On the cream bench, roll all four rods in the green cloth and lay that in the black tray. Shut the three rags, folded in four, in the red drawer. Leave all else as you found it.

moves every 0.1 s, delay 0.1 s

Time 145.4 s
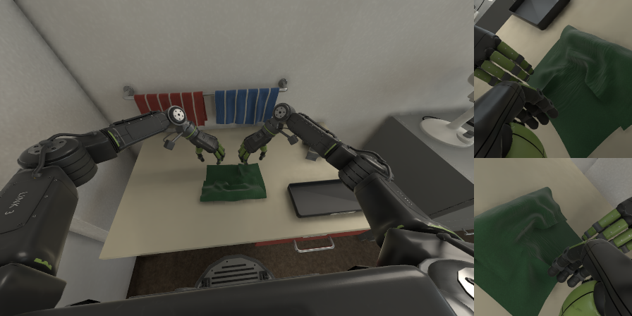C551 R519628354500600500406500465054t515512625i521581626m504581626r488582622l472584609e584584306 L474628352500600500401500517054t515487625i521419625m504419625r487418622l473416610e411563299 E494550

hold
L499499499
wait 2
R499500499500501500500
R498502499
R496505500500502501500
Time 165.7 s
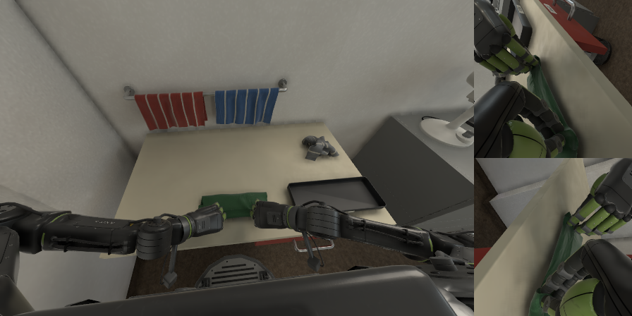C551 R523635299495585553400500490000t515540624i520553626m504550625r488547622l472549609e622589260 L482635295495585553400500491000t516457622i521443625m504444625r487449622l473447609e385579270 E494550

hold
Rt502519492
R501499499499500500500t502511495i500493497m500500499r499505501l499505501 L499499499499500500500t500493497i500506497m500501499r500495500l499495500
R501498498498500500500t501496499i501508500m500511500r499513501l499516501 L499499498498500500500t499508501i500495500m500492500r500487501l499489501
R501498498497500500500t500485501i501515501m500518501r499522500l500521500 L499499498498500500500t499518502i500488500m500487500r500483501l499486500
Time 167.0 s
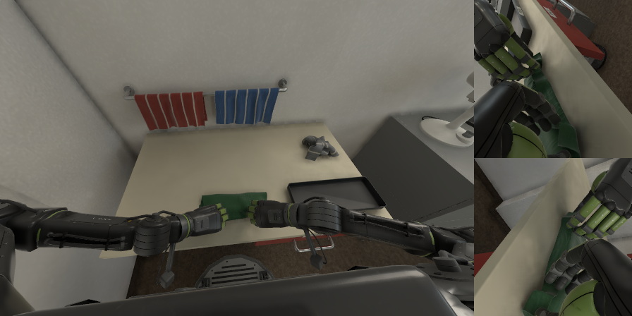C551 R524634298496589546400500490031t515524624i521570625m504570625r488570622l472573609e622588262 L481634294496588547400500491032t515476624i521430625m504430625r487429621l473428610e384576271 E494550

hold
hold
R501498499497500500500 L499497499497500500500
R502495499494500499500 L498494500495500500500
R502493501492500499500 L497492501492500500500
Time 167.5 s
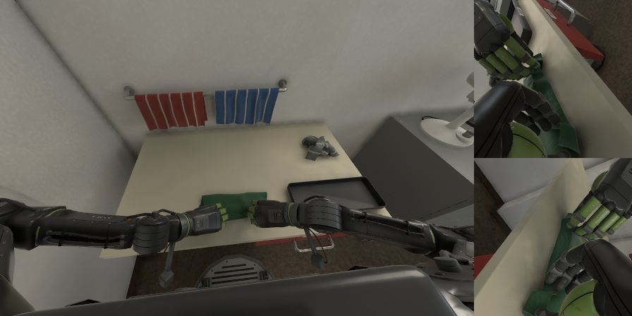C551 R524634297496590543400500490031t515524624i521570625m504570625r488570622l472573609e622587262 L481634293496589545400500491032t515476624i521430625m504430625r487429621l473428610e384575271 E494550

R503490502490500499500 L496490501489499499500
R506488504487501499500 L494487501487498498500
R507486505485503500500 L492485502487497497500
R508485507486507500500 L491485505488493497500
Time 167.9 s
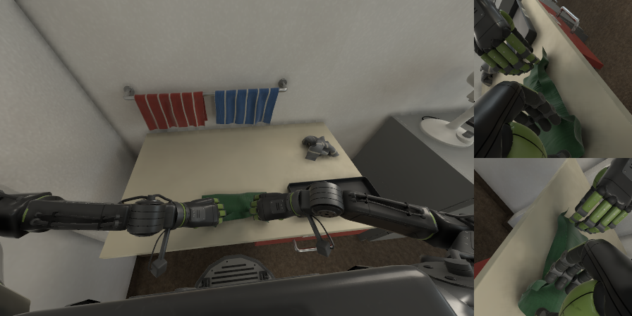C551 R526630298498596527400500492031t515524624i521570625m504570625r488570622l472573609e622583267 L479629293497596529401500489032t515476624i521430625m504430625r487429621l473428610e383567273 E494550

R509487508488510500500 L490487507489490497500
R508489509491513501500 L490489507491488497500
R508490510493514500500 L490491508493486499500
R507492509495513500500 L491493508495487500500
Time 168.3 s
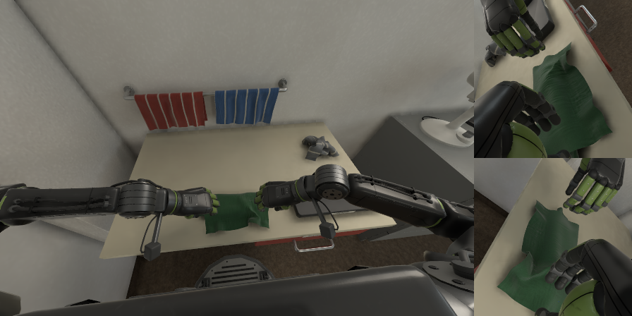C551 R530625301500599511400499508031t515524624i521570625m504570625r488570622l472573609e624579269 L475624296498599514404502474032t515476624i521430625m504430625r487429621l473428610e379560270 E494550

R506494508496511500500 L493495507497489499500
R504496506498509500500 L494496505498491500500
R503497504499506500500 L496497503499494500500
R501498501499503500500 L498498501499497500500
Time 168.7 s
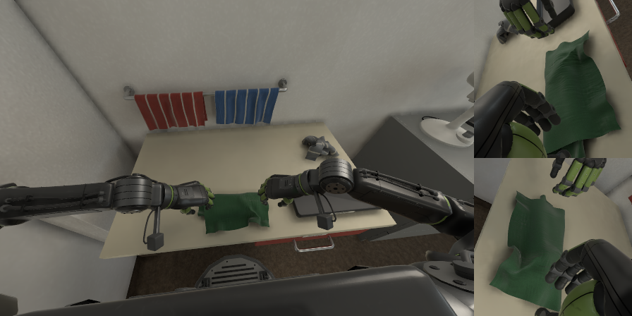C551 R532623305501600506403500524031t515524624i521570625m504570625r488570622l472573609e624577269 L472623299496600509409500459032t515476624i521430625m504430625r487429621l473428610e378559269 E494550

R500498500500501500500
hold
R500499499
E498501
E481506
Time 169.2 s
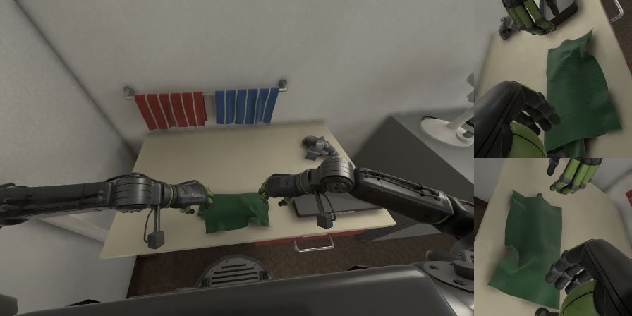C551 R533622305501600505403500525031t515524624i521570625m504570625r488570622l472573609e625577269 L471622299496600508410500457032t515476624i521430625m504430625r487429621l473428610e378559268 E494550

E454515
E431524
E425526
E443520
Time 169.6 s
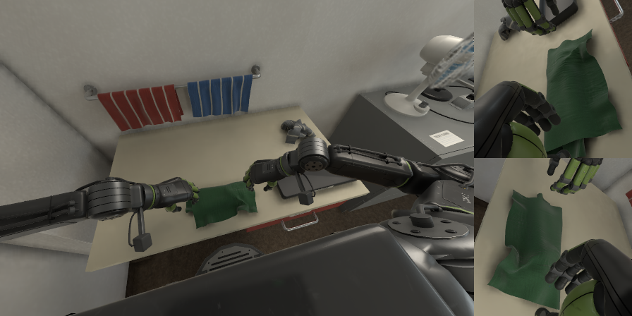C555 R517621311500600506400500506031t515524624i521570625m504570625r488570622l472573609e615576293 L459621293495600507420500441032t515476624i521430625m504430625r487429621l473428610e373558245 E483554

hold
hold
hold
hold
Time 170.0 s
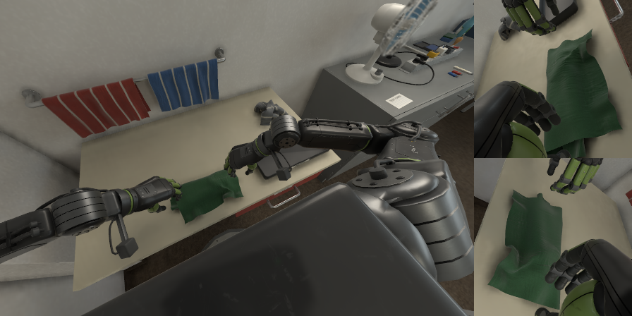C558 R505620313499600506400500491031t515524624i521570625m504570625r488570622l472573609e604575310 L450620287494600506430500429032t515476624i521430625m504430625r487429621l473428610e373557226 E474557

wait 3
Lt500502501i500498501m500499501
Lt500511502i501488502m500493501r500507497l500502499
Lt500523502i502477502m501480502r502525481l503518493
Lt500528500i502473500m502471501r502529464l507532475
Lt500526497i502477497m502471499r502522451l506530459
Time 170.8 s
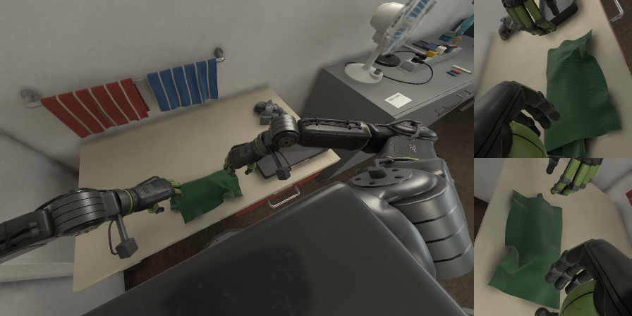C558 R505620313499600506400500490031t515524624i521570625m504570625r488570622l472573609e604575311 L450620286494600506430500429051t515486626i522418628m504422626r488439617l473433608e373557226 E474557

Li501486497r501508466l503514460
Lr500501484l500502477
Lr500500497l500499490
Lr500500498l500500496
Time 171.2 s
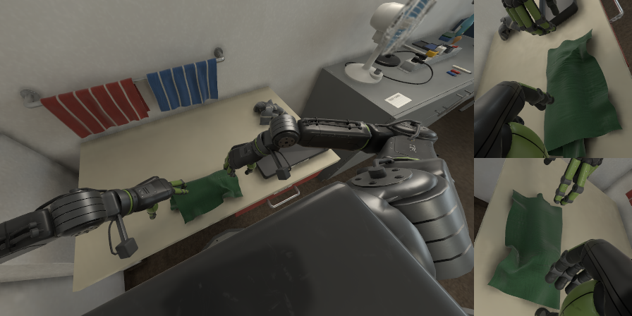C558 R505620313499600506400500490031t515524624i521570625m504570625r488570622l472573609e604575311 L450620286494600506430500429096t515511623i524395625m506394626r490461570l479461564e373557226 E474557

Rt500498501i500503501m500501500 Ll500500498
Rt499489502i501513502m500508501r500494497l501497500 Lr500500498l500500498
Rt499476502i502524502m501520502r501479482l504482494
Rt500472500i502526500m502529501r502470462l507467476 Lr500499499
